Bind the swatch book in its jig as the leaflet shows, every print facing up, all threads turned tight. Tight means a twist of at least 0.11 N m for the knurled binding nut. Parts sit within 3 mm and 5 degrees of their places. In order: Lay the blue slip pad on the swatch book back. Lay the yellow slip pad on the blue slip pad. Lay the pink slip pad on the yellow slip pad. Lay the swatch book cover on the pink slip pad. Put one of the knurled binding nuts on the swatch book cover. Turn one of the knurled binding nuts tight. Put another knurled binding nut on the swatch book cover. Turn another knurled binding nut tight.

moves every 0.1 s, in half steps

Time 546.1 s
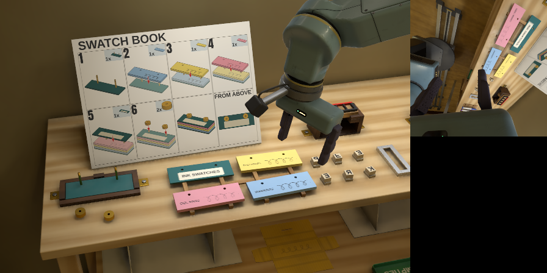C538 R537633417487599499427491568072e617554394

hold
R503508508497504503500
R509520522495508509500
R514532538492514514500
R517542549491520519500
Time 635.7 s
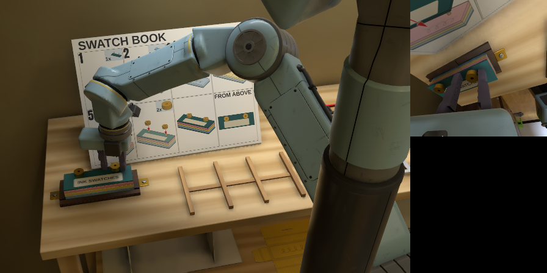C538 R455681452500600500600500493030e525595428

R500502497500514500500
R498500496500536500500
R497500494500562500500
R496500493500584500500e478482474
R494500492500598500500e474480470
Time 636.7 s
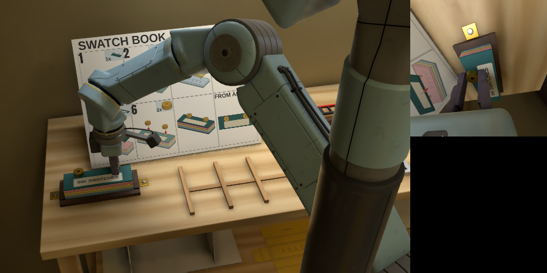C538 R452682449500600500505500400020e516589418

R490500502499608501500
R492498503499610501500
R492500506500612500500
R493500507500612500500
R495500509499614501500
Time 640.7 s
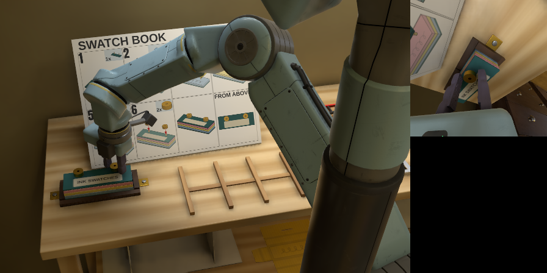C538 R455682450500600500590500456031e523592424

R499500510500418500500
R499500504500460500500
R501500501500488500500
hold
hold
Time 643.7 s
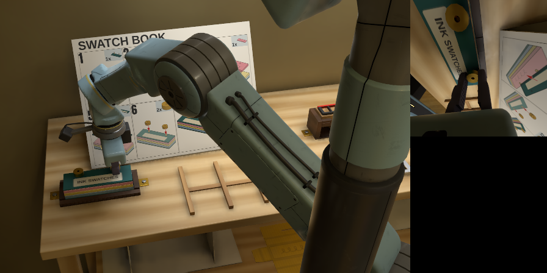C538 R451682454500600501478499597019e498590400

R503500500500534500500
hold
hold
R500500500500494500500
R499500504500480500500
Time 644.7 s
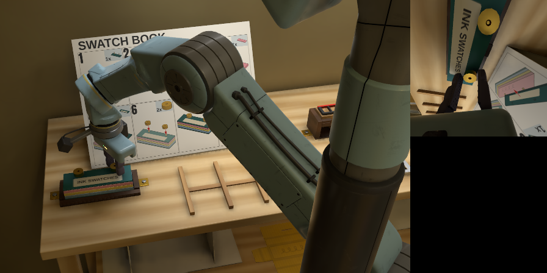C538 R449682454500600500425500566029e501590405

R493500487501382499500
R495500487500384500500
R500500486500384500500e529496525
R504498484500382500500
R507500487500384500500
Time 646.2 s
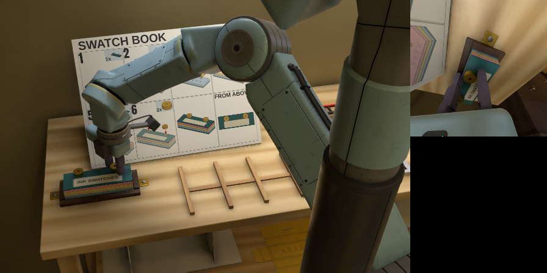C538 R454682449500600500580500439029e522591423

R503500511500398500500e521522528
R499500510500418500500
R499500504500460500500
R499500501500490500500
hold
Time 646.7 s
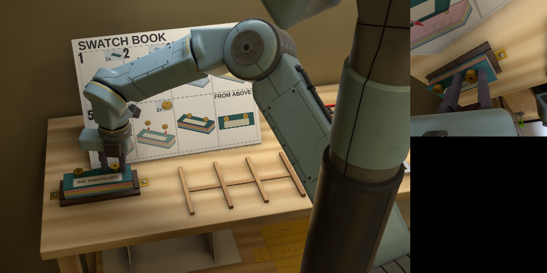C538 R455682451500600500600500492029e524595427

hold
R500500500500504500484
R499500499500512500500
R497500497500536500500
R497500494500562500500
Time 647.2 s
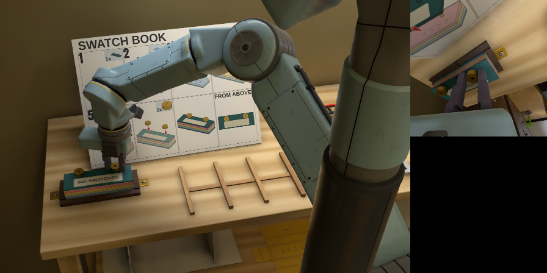C538 R454682451500600500598500479021e524594426

R496500493500584500500e478482474
R494500492500596500500e474480470
R493500493500602500490
R491500495500606500500
R491500497500606500500
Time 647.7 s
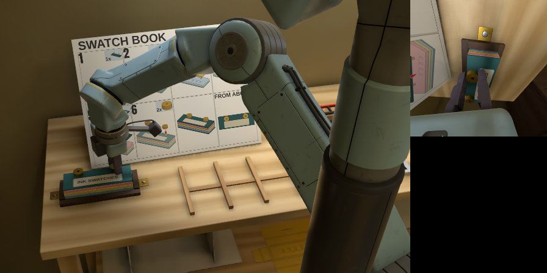C538 R453682449500600500545500411020e518590420

R490500499500608500500
R492500500500608500500
R490500502500610500500
R490500505500612500500
R492500506500612500500
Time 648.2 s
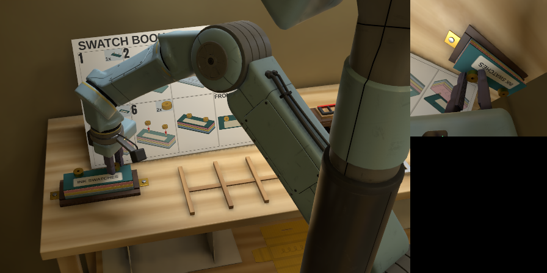C538 R451682449500600500455500411020e511589413

R493500507500612500500
R495500509499614501500
R497500509499616501500
R499500510500618500500
R502500510500618500500
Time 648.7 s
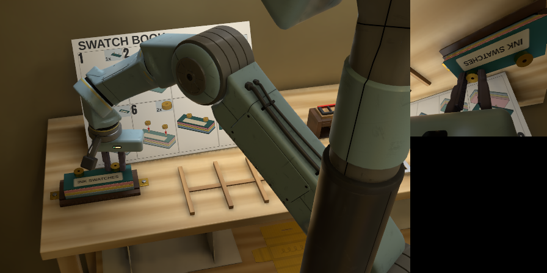C538 R449682452500600500400500510020e504589407

R503500508499616501500
R506500508499618501500
R507500507500616500500
R507500504500610500500e483502481
R506500503500590500500
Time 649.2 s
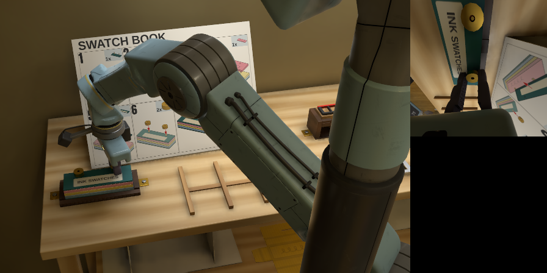C538 R451682454500600501463500593020e498590400

R506500503500564500510
R503500500500532500500
R503500500500510500500
hold
R500500500
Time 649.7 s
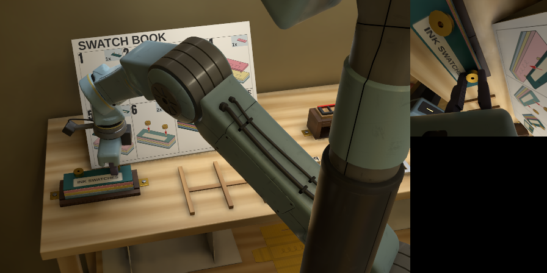C538 R451682454500600501493499600020e497590399

hold
hold
hold
R500500500500496500500
R497500503500480500500
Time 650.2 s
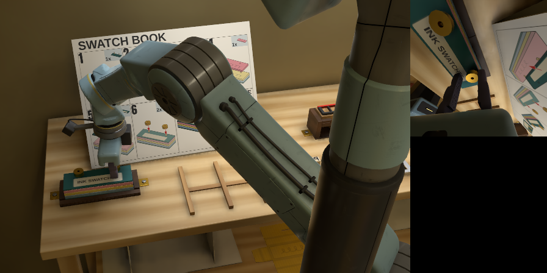C538 R451682454500600501492499600031e497590399

R494500506500458500500
R492500503500424500500
R489500497500396500500
R488500492500386500500
R491500489500384500500
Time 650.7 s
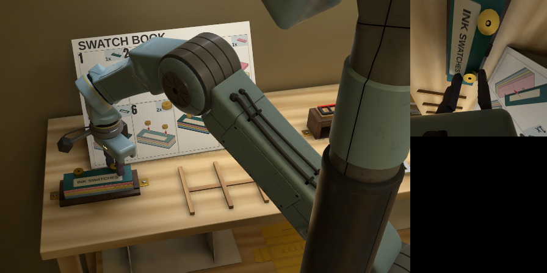C538 R449682454500600500433500574031e501591404

R494500486500382500500
R497500486501382499500
R500500486501382499500
R502500486500382500500
R507500487500382500500
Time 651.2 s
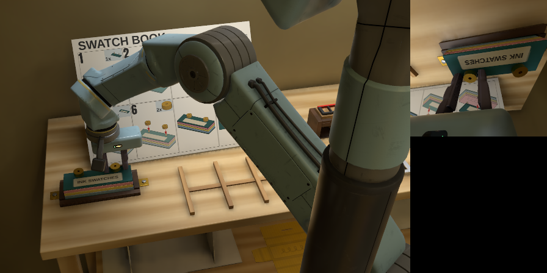C538 R448682450500600500407500462031e507590409

R508500488500382500500
R510498490500386500500
R513500493500388500500
R514500497501388501500
R514500500500388500500
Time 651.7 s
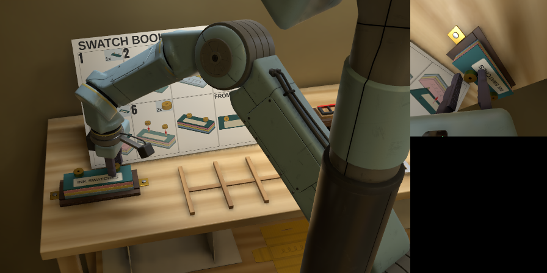C538 R451682448500600500480500402031e514589415

R514500502500390500500e530506529
R513502504500394500500e530508529
R512500508500394500500e526510525
R509500508500398500500e523512522
R507500510500400500500
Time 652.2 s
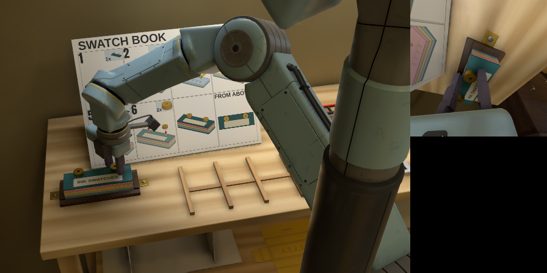C538 R454682449500600500579499439031e521591422

R503500511500398500500
R499500510500418500500
R497502506500458500500
R500500503
hold
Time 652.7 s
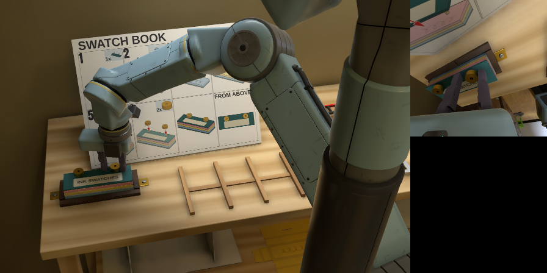C538 R455682451500600500600500493031e523594426

hold
R500500500500504500483
R499500499500514500500
R497500497501538501500
R497500494501562501500
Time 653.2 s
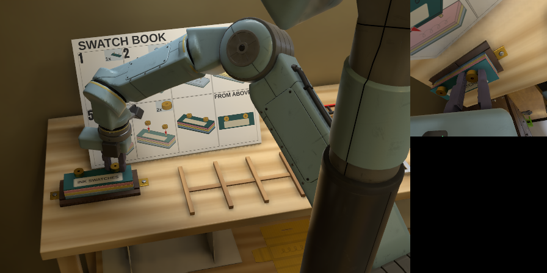C538 R454682451500600500598500478021e523593425

R496500493500582500500
R496500493499596501500
R493500493499604501500
R493500496500604500490
R491500497500606500500
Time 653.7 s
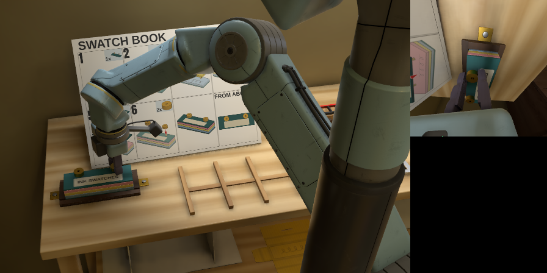C538 R453682450500600500553500415021e518590419

R491500497500608500500e478496482
R490500499500610500500
R490500502499610499500
R492500503499610499500
R492500506500612500500
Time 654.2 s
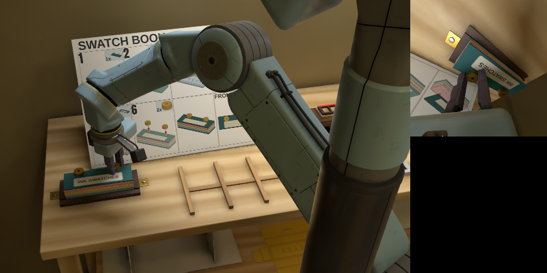C538 R451682450500600500455500411021e511589413

R493500507500612500500
R495500509499614501500
R497500509499618501500
R499500510500618500500
R502500510500618500500
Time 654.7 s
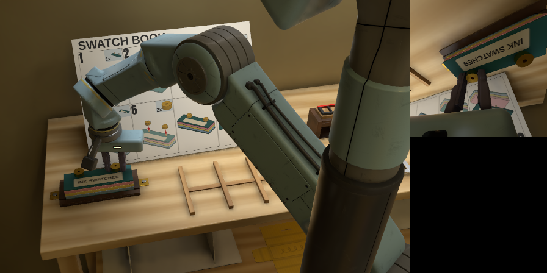C538 R449682452500600500400500509021e504589407

R505500510499618501500
R506500508499618501500
R507500507499616501500
R509500505500612500500
R509500503500590500500
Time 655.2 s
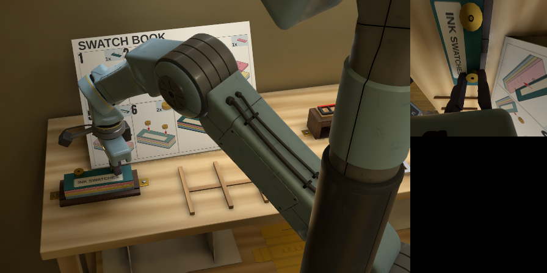C538 R451682454500600500454500589021e498590400

R506500500500564500510
R503500500500534500509
hold
hold
R499500501500494500500
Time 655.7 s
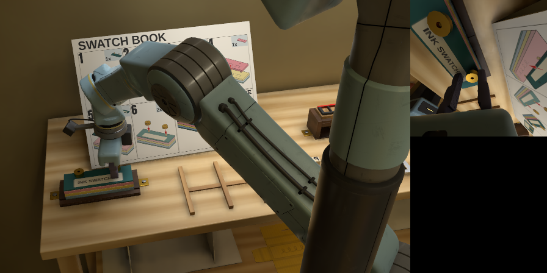C538 R452682454500600500493500600030e497591398

R496500504500480500500
R494500506500458500500e513502521
R493500502500424500500
R491500497500396500500
R488500492500384500500
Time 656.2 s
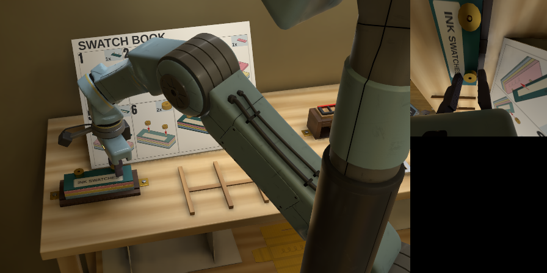C538 R450682454500600500442500581030e500591403

R490500490501382499500
R493500487501384499500
R495500485500382500500
R500500486500384500500
R504500487500382500500
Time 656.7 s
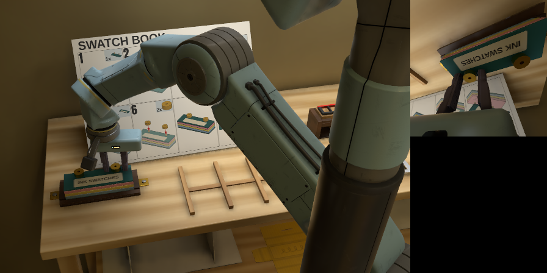C538 R448682451500600500401500483030e506590409

R507500487500384500500
R510500487500384500500
R510498490500384500500
R513500493500386500500
R514500497501388501500
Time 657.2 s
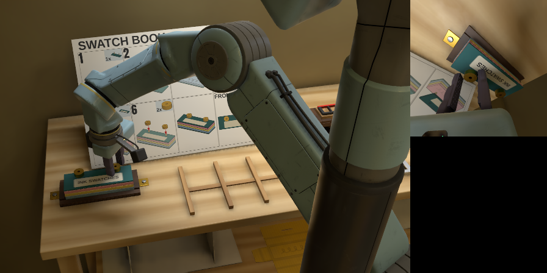C538 R451682448500600500470500405030e513589414

R514500500501388501500
R514500502500390500500
R513502504501392499500
R510500507500396500500
R510500510500396500500e528514529
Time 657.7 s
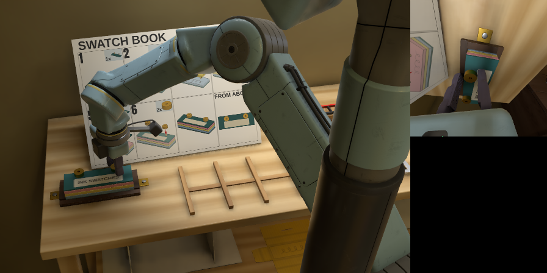C538 R454682449500600500559500419030e520590421

R509500511500398500500
R503500511500398500500
R499500510500418500500
R499502507500460500500
hold
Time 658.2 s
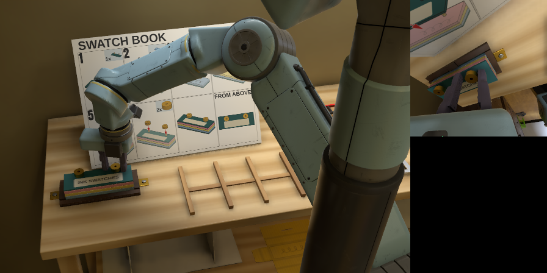C538 R455682452500600500600500492030e524594426

R499500499
R499500499500500500500
R499500499500502500484
R499500499500504500500
R498498496500520500500
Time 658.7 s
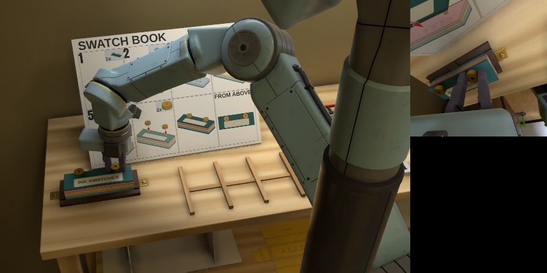C538 R454682451500600500599500489020e523594426

R498500496500548500500
R498500493500572500500
R496498493500588500500
R496498493500600500490
R494498494500604500500
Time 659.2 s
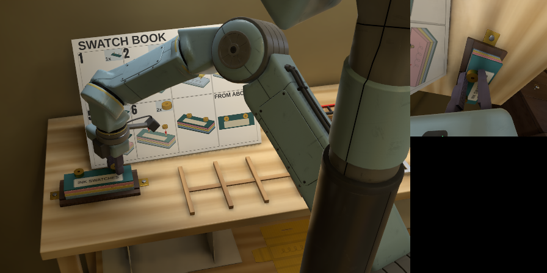C538 R453682450500600500563500423019e520591421

R493498496500606500500
R491498497500608500500e481494482
R491498497500608500500
R492498500499608501500
R490498502500610500500
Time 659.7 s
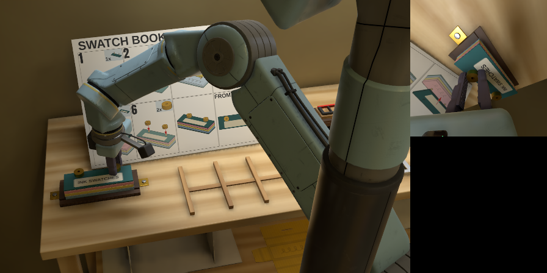C538 R451682449500600500467500406019e514589416

R492500503500612500500
R493498504500612500500
R493500507499612501500
R495500509499614501500
R497498509499618501500
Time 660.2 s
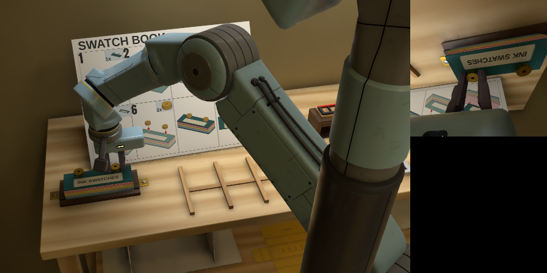C538 R449682451500600500401500485019e507589409

R500498508499618501500
R502500510497618500500
R503500508497618500500
R504500507500598500500
R499500499500484500500
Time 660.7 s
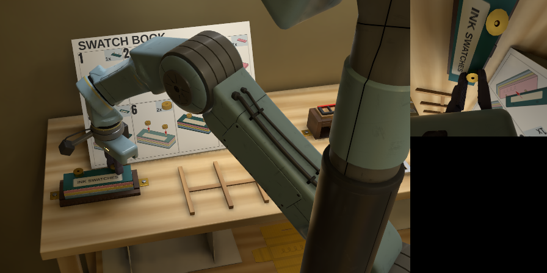C538 R450682453500600500428500570019e501590403

hold
hold
hold
hold
R501500499500516500500
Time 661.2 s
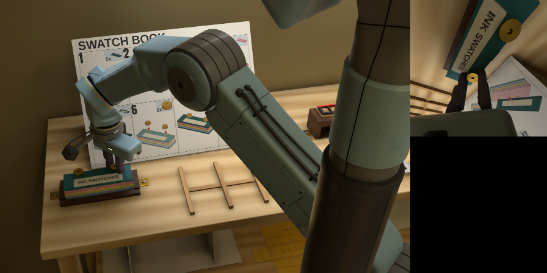C538 R450682453500600500416500555019e502590405

R501500501500532500500
R503500503500538500500
R503500503500538500500
R501500501500524500500
hold
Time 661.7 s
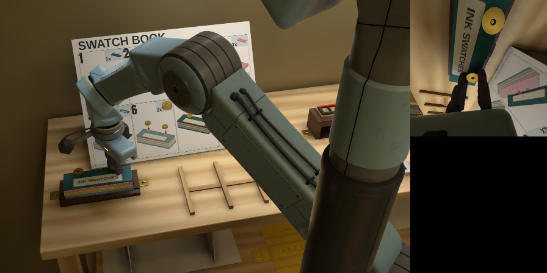C538 R450682453500600500434500575019e500590403

hold
R500500500500502500516
hold
hold
hold
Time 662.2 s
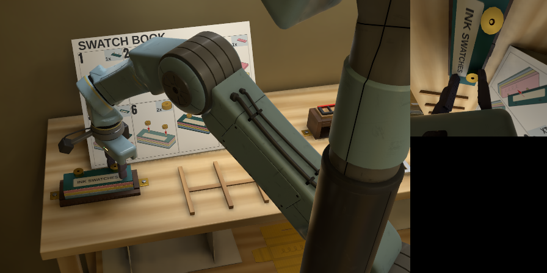C538 R450682453500600500435500576036e500590403

R500496500
R499480501
R500462500501500501536
R510454493509500508500
R521456481515500514500
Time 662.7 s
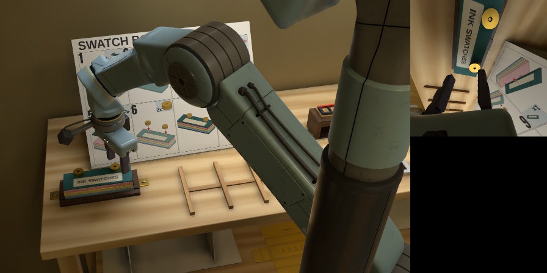C538 R451674452496600504435494576052e503585400

R526456472519500521500
R530460468522500523500
R533460468523500522500
R533460468523500522500
R533460468523500522500
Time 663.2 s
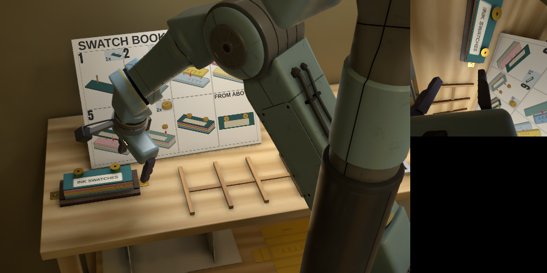C538 R460663444475594525439465571071e517566387

R532460469523500522500
R529462470522500521500
R528466471519500521500
R521474478515500517500
R515482487510500510500
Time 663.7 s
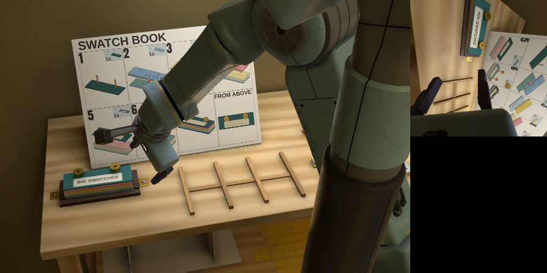C538 R467655437459583539447444564071e530555377

R506492494
R501498499501500501500
hold
hold
hold
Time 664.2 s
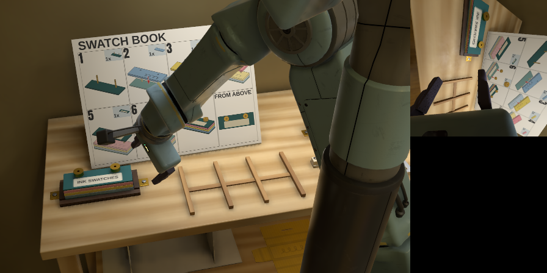C538 R467654436458581541448441562071e531554375

hold
hold
hold
hold
hold
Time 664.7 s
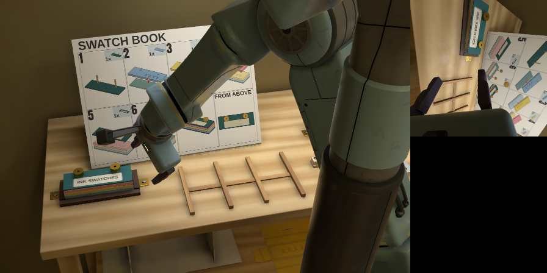C538 R467654437458581541448441562071e531554375

done
